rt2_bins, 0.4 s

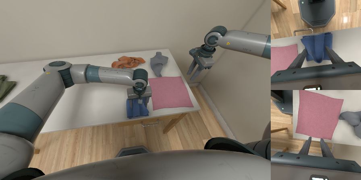R 539 -432 977, 0 0 -100, 100 -1 0, 40. L 435 -78 867, 0 0 -100, -1 100 0, 85. Base. Head -8 55. Camera 127 -13 1489, 56 -8 -82, -14 -99 0

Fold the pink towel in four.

0 128 128 128 128 128 128 175 129 117 138 128 128 128 85 128 128 128 128 128
